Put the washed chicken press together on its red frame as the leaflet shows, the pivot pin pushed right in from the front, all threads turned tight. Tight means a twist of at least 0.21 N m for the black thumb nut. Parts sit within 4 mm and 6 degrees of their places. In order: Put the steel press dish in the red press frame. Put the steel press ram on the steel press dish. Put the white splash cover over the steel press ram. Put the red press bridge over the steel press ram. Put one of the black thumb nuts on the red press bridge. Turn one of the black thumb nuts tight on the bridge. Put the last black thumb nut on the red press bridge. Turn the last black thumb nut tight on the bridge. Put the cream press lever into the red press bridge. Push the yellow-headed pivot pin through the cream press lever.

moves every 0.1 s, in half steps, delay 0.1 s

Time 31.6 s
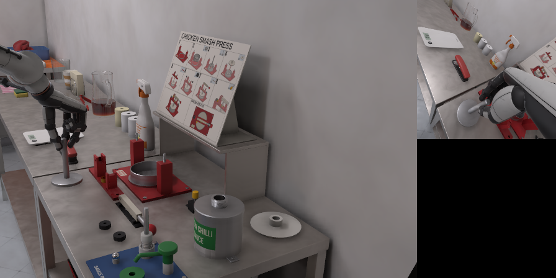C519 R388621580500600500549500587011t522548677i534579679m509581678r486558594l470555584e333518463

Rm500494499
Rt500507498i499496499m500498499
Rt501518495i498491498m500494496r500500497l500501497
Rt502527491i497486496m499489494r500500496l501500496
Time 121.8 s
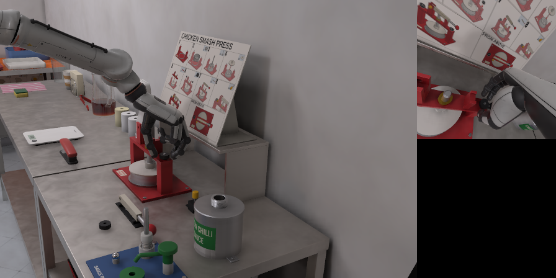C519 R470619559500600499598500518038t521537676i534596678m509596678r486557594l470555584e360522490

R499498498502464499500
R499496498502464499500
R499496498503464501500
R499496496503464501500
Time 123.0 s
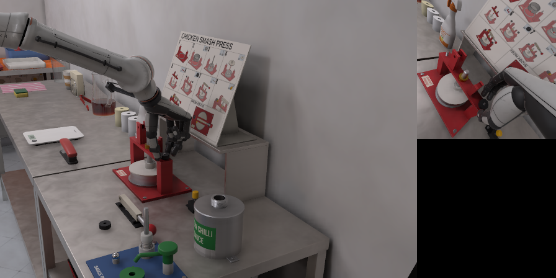C519 R471619559501600499557500582038t521537676i534596678m509596678r486557594l470555584e366524486

R497500499501490502500
hold
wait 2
Rt501504500i500494500m500495500
hold
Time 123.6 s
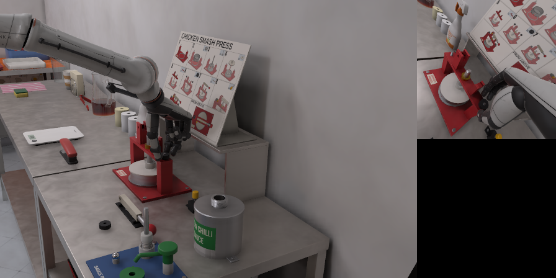C519 R470619559500600500552500585038t521537676i534596678m509596678r486557594l470555584e368524487

Rt500504500i500494500m500495500
Rt500503500i500494500m500495500
Rt500499500i500494500m500495500
Rt500498500i500494500m500495500
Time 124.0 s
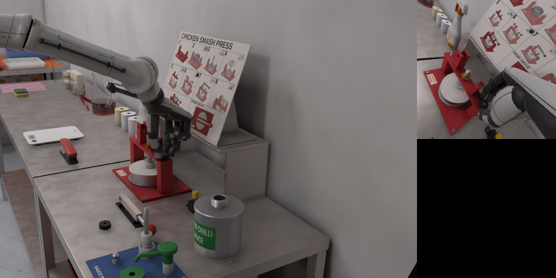C519 R470619559500600500552500585027t521541677i534588678m509589678r486557594l470555584e368524487

Rt500501500i500498500m500499500
Rt501512498i499494498m500495498r500500498l500500499
Rt502523494i498490496m499490495r500500496l501500496
Rt503530490i497485494m499486493r500500496
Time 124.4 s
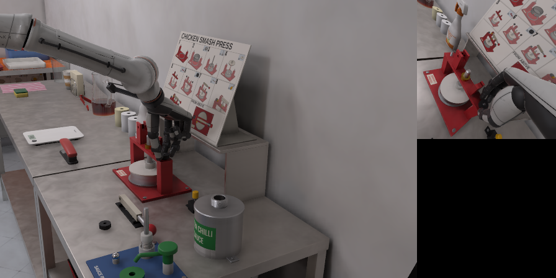C519 R471619559500600500552500585023t521542677i534584678m509587678r486557593l470555584e368524487

R499498498500504500500r500500496l501501496
R499496498500510500500t502529491i497485495m499485494r500500496l501501496
R499496498500518500500r500501496
R499498496500528500500r500501496l500501497
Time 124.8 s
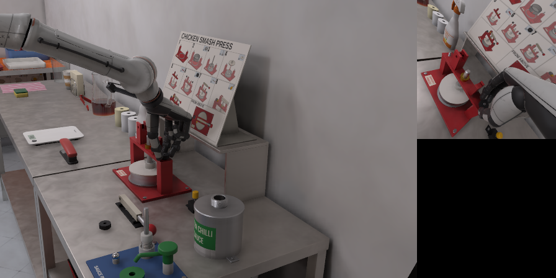C519 R470619559499600500557500582021t521543676i534583678m508587678r486557587l470556578e367524486

R499498496499534498500r500501496l500501497
R499498496499536498500
R500498496499536498500t508528491m500483493r500501497l500501497
R500498496497536499500
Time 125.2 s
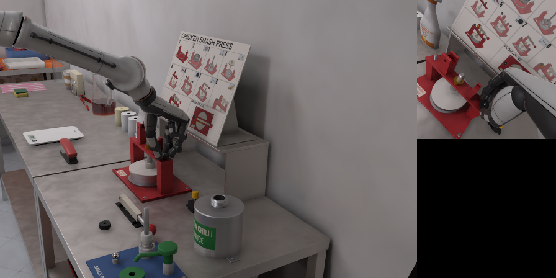C519 R470619559500600500575500566019t516544676i534582678m508588678r486558583l470558575e363522486

R500498496498536501500t511528491m499483492r499502498l500501498
R500498496498536501500
R500498494497538499500t514528491m499482492r499502498
R500498494497538499500
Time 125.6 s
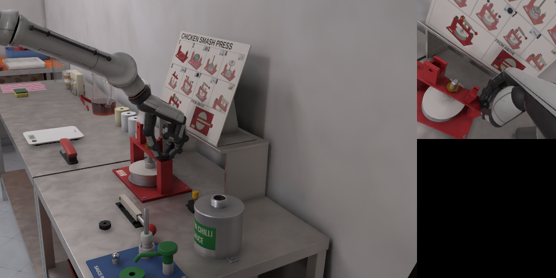C519 R470619560499600500590500543018t513545675i534581677m508587678r486560580l469559572e361522487

R500498494497538499500t517527491l500501500
R500498494498538501500
R500498494498534501500t518527491
R501498491497530499500
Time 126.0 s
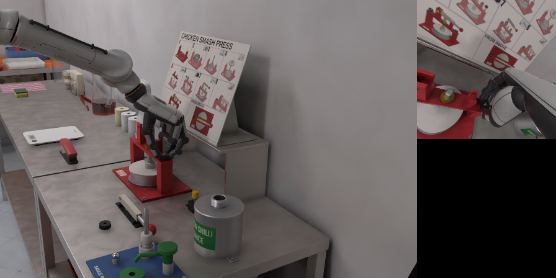C519 R470619560500600501598500518018t513546675i535580677m509589679r485561579l468560572e360522489

R499498492497526499500t520527491m498480491
R501498491498520501500
R501498491498514501500t521527491
hold
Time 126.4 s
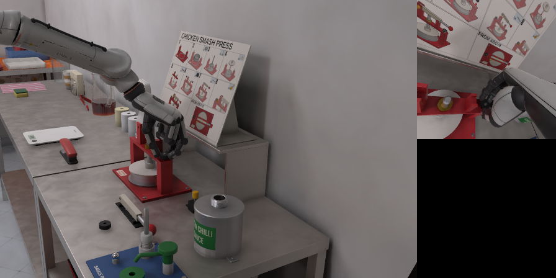C519 R470619560500600500600500504018t513546675i535580677m508588679r485561579l468560572e360523491

Rt522528491i496488495
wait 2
Rt512514497i498494498m500490496
Rt499500500i500499500m500499500
Rt500499500i500501500m500501500
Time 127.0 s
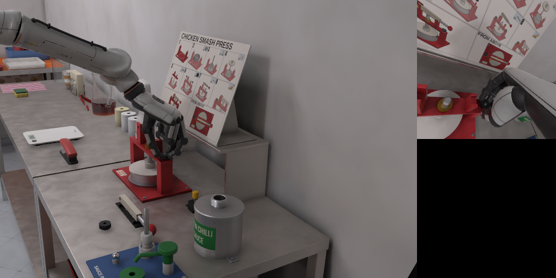C519 R470619560500600500600500504018t514545675i535581677m508589679r485561579l468560572e361523491

Rt501499500i500502500m500501500
Rt502498500i499503500m500502500
Rt501498500i499503500m500502500
Rt504491500i499512500m500507499r500500504l501498504
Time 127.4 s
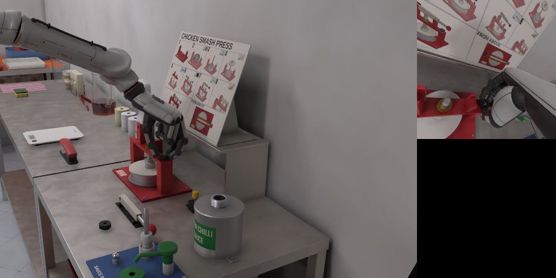C519 R470619560500600500600500502023t513543675i536583678m508591679r485561579l468560572e361523491

Rt506493501i499514499m501505499r500498505l500499505
Rt506496501i499511500r500497510l502496506
Rt504501501i499503501l501498506
Ri499498500r500501505l500500504
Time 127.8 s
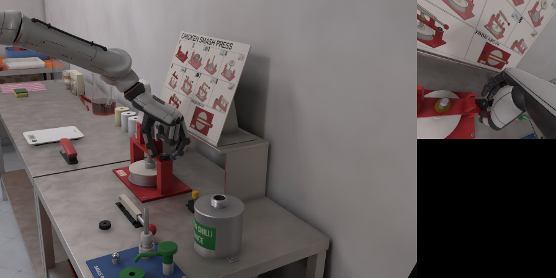C519 R471619559500600500600500501041t519535676i534598677m509597678r485558586l469557577e361523491

Rm500499500r500500503l500501504
Ri500499500r500500503
hold
Rr500499501l501499501
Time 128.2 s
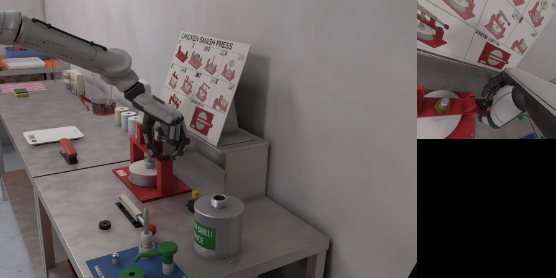C519 R471619559500600500600500501038t521537677i533596678m509596678r486558593l469557583e361523491

R497490499t501496500i500504500m500504500r500499501
R497474499l501499501
R499464492500502500500
R497468482500506500500t500499500
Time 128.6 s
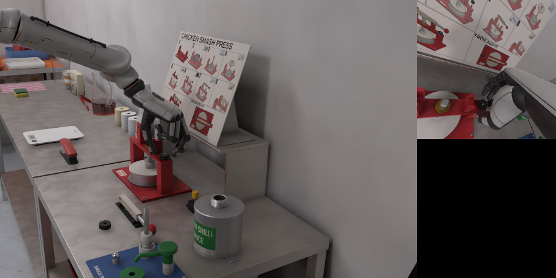C519 R470615559500600500600500501045t521533677i534600678m509599678r486557594l470556584e360523491

R491480461500512500500
R481492435500522500500
R469508416501530502500
R456524410500532500500
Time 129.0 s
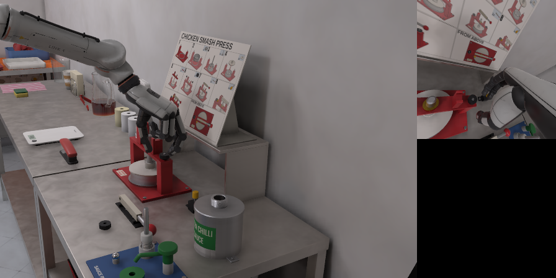C519 R468613548500600500599500488046t521533677i534600678m509600678r486557594l470555584e356521487

R450538410498532501500
R444548412498532501500
R443554419498530501500
R440558425496530501500
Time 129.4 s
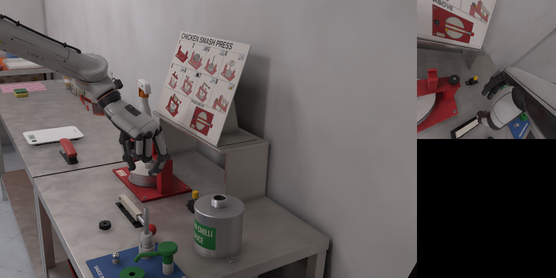C519 R457621530501600501594500465046t521533677i534600678m509600678r486557594l470555584e347518480

R439560427497528503500
R439560432497526503500
R444558438498524501500
R452552448498522501500
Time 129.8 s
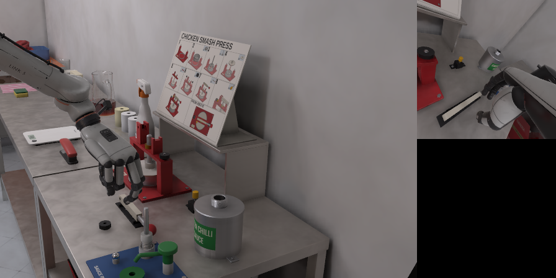C519 R444634515500600501585500447046t521533677i534600678m509600678r486557594l470555584e341518475

R462540459496518501500
R475526473496512501500
R483516485499506503500
R491508493
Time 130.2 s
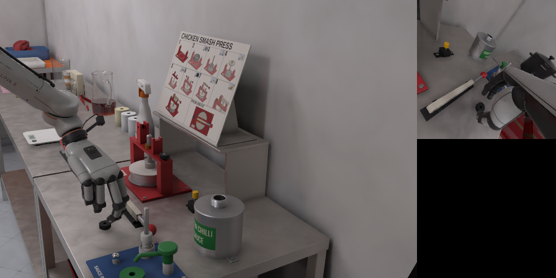C519 R436642507501600500578500437046t521533677i534600678m509600678r486557594l470555584e340518474

R496502495
R499500498
hold
hold
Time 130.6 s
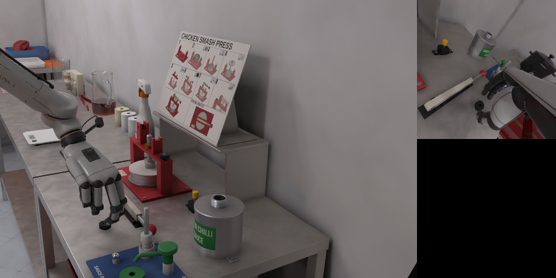C519 R436643506500600500578500437046t521533677i534600678m509600678r486557594l470555584e339518474

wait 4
R500500500
hold
R500500500
hold
hold
R500514500
R501526502500502500500
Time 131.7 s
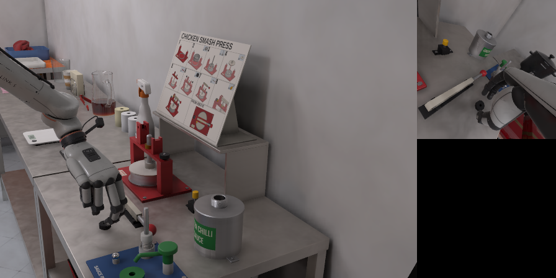C519 R436643507500600500578500437046t521533677i534600678m509600678r486557594l470555584e340518474

R501528502
R500520500
R499510498
hold
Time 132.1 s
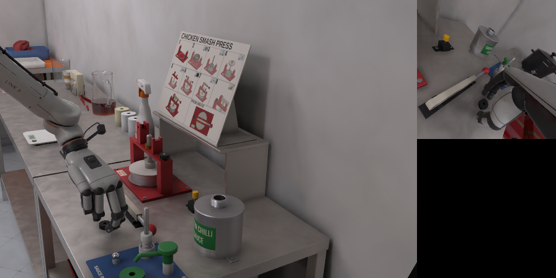C519 R436648507499600500577500436046t521533677i534600678m509600678r486557594l470555584e344518477

hold
Rt500504500i500497500m500496500
Rt500506500i500495500m500494500
Ri500495500m500494500
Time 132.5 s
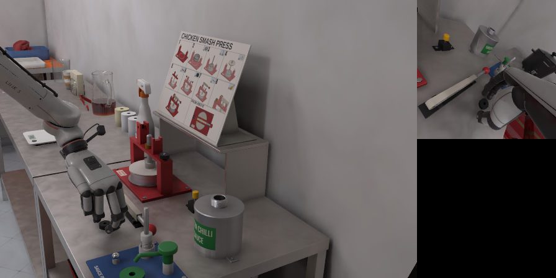C519 R436649507500600500577500436042t521535677i534599678m509598678r486557594l470555584e344518477

Rt500505500i500495500m500494500
Rt500504500i500495500m500494500
Rt500505500i500495500m500494500
Rt500504500i500495500m500494500
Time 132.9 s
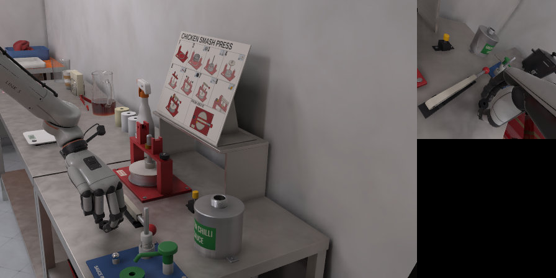C519 R436649507500600500577500436028t522541677i534592678m509590678r486557594l470555584e344518477

Rt499500500i500495500m500499499
Ri500495500
Ri500494500
Rt500503500i500499500
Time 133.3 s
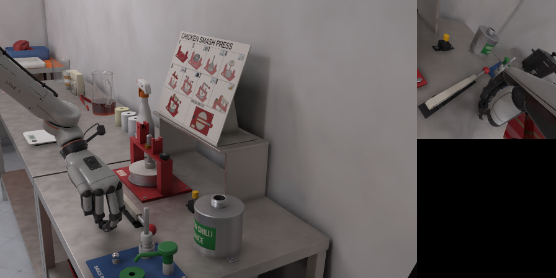C519 R436649507500600500577500436025t521541677i534586678m509589678r486557594l470555584e344518477

Rt501508498i499498499m500497499r500500499l500500499
Rt502513497i499497498m500495498r500500496l501500496
Rt502513497i499495498m500494498
Rt501512497i499494498r500500496l501501496
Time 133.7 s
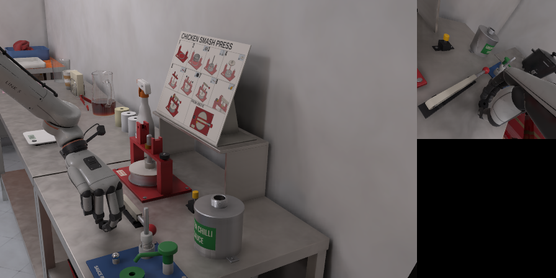C519 R436649507500600500577500436023t521543677i534586678m509588678r486557591l470556582e344518477

Rr500500496l501501496
Rr500501496
Rm499494498r500501496l500501497
Rr500501496l500501497
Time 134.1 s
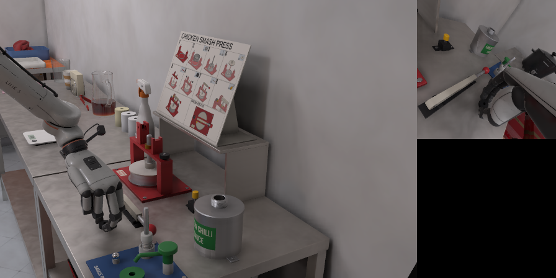C519 R436649507500600500577500436022t522543677i534586678m509588678r486557586l470557577e344518477

R500496500
R498482501500498500500r500501496l500501497
R498462505500496500500
R493440520500486500500
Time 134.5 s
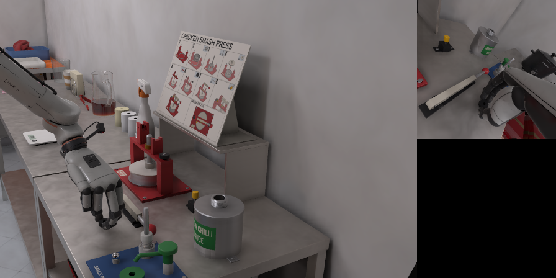C519 R436646507500600500578500437022t521544677i534586678m508588678r486558582l469558574e343518476

R489426537500476500500t501512497i499493498m500493498r499502499l500501499
R486426551500470500500t501513497r499502499
R482432559500466500500r499502499
R481438566501462502500r500502499
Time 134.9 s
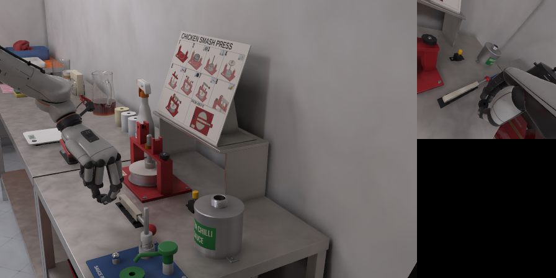C519 R433631516501600499588499452022t521543677i534585678m509588678r486560580l469559572e334518469

R483446565501462502500
R483452567503460501500
R485456566503462501500
R484458569503462501500
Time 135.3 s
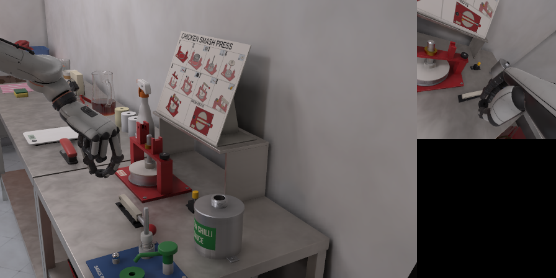C519 R429619531501600499598499479022t521543677i534585678m509588678r486561579l469559572e329518464

R486460568503462501500
R488464567503462501500
R488466569503460501500
R488470569503462501500
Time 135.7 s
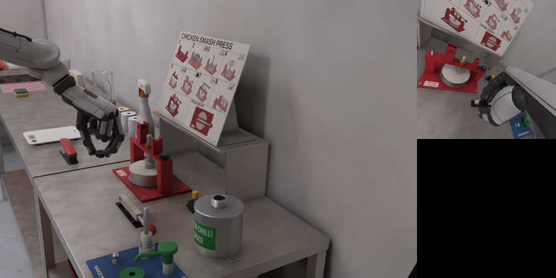C519 R426611546501600499600499508022t521543677i534585678m509588678r486561579l469559572e329518462

R491472570503462501500
R493476569503462501500
R497480568503462501500
R499482567504464500500
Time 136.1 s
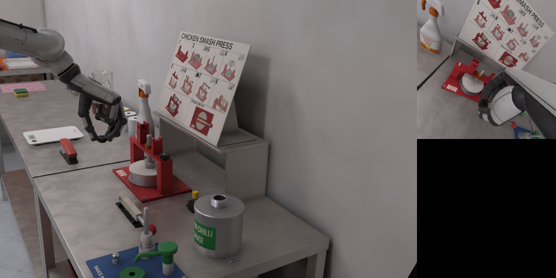C519 R424606561501600498593500536022t521543677i534585678m509588678r486561579l469559572e332518466

R499484563504466500500
R502488559504466500500
R505490556503468501500
R508494553503470501500
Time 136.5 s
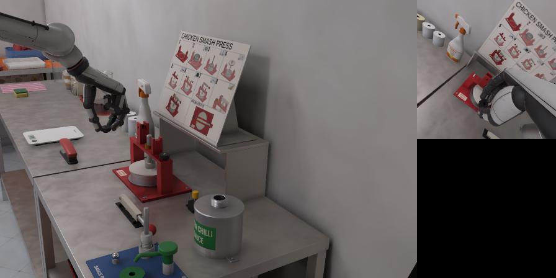C519 R424603575501600499581500559022t521543677i534585678m509588678r486561579l469559572e337517472

R508496553504472500500
R511500549504474500500
R512502547503474501500
R515504544503474501500
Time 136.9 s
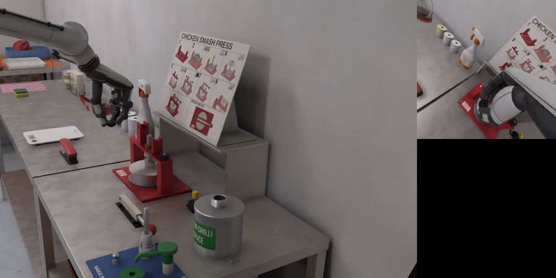C519 R426602587500600499566501575022t521543677i534585678m509588678r486561579l469559572e343518479

R517506543504474500500
R521510543504474500500
R525514542503476501500
R528516538503476501500
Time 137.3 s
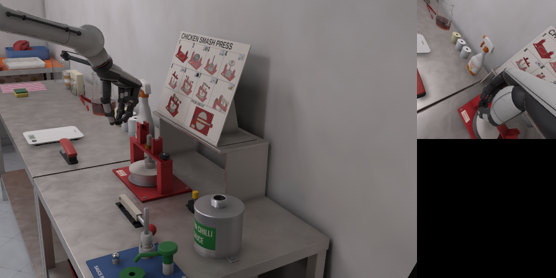C519 R430604596500600499550501587022t521543677i534585678m509588678r486561579l469559572e350520487

R529520536503476501500
R535524534504476499500
R538528530502478499500
R532524522503484501500
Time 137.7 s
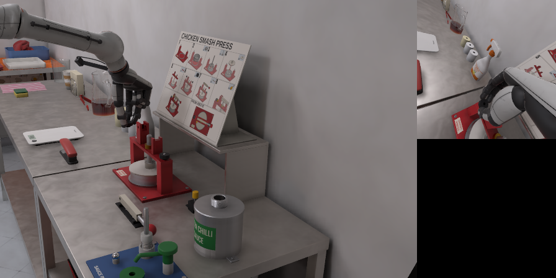C519 R437609605500600499533501594022t521543677i534585678m509588678r486561579l469559572e360524497

R525518514503488501500
R515508505
R506502500502498499500
R501500497
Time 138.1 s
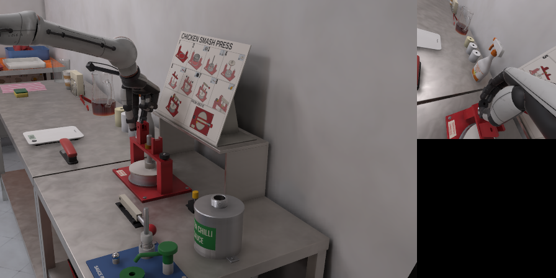C519 R441612608500600499525501597022t521543677i534585678m509588678r486561579l469559572e367528502

R501500497502500499500t500513497m500493497
hold
hold
hold
